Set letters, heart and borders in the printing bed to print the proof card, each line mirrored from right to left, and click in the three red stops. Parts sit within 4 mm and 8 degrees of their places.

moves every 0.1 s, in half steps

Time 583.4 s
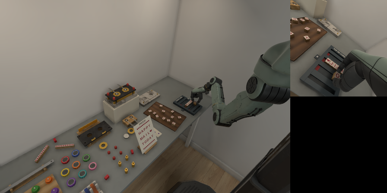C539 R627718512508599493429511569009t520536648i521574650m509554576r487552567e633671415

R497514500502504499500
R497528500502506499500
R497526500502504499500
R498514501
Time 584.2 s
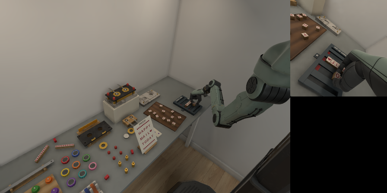C539 R626723513506600495431508572009t520536648i521574650m509554576r487552567e633672413

R505506496510500510500
R507504499509500508500
R506502501
R503502500
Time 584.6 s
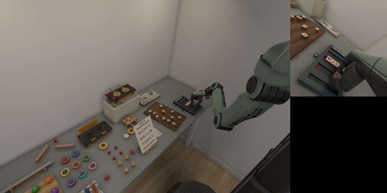C539 R627724513502600501431501572009t520536648i521574650m509554576r487552567e634673410

hold
hold
hold
Rt502507499i501494499
R500502500t500499500i500499500
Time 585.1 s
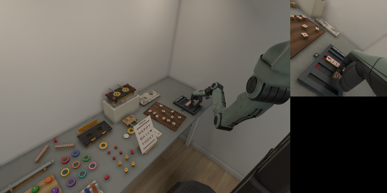C539 R627724513502600501431501572009t520536648i521575650m509554576r487552567e634673410

Ri500500499
Ri500500499
Rt500500499i500501500
Rt500499500i500501500
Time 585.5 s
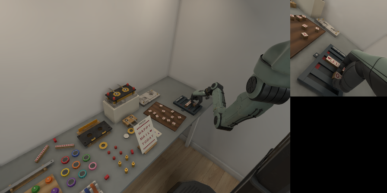C539 R627725513502600501431501572012t520534648i521576650m509555576r487552567e634673410

Rt500498500i500502500
hold
Ri499502500m500499504r500498504
Ri499502500m500498508r500497507
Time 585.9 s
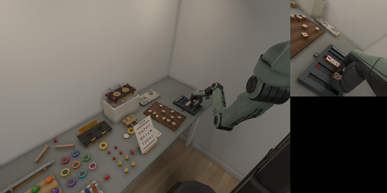C539 R627725513502600501431501572014t520532648i521578650m509554578r487551569e634673410

R499496498m500498509r500497508
R499474498i500501500m499501505r500499507
R496448498m499501504r500500505
R480424485501494502500r500500503
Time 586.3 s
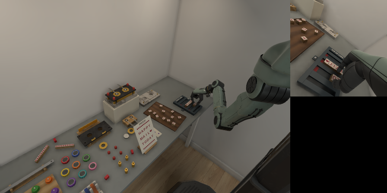C539 R627717512502600501430500572015t520532648i520580650m508553586r487549578e634673410

R458414470501486502500m500499504r500500502
R430436448498478501500m500500502
R410466431498472501500m500500502
R398490423497468502500
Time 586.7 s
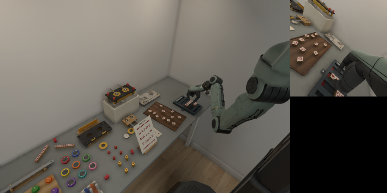C539 R610705500501600502419499558015t520532648i521580650m508553589r487549580e630675406

R395502423496466501500
R395508423496466501500
R397510421497468502500
R395512420498468501500
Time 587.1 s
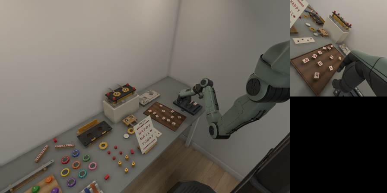C539 R588706483501600501407500537015t520532648i521580650m508552589r487549580e624678397

R396514421498468501500
R401518423498468501500
R410520429498472501500
R431522445500478503500
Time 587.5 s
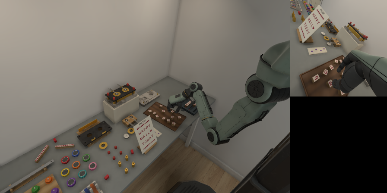C539 R567710467501600501401501516015t520532648i521580650m508553589r487549580e619680390

R453520463500484503500
R477514480
hold
hold
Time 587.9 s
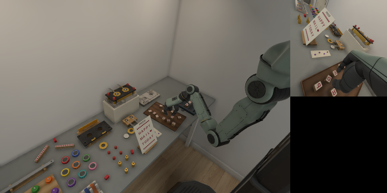C539 R563712463501600501401500511015t520532648i521580650m508553589r487549580e619681387

R500500500
hold
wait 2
R499528496
R498556488498500501500
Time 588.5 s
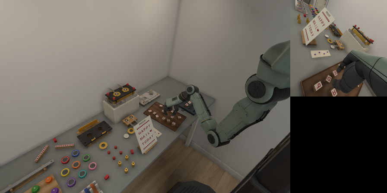C539 R563715463500600501401500511015t520532648i521580650m508553589r487549580e619681386

R498562488
R499550493
R500534497
R500520500
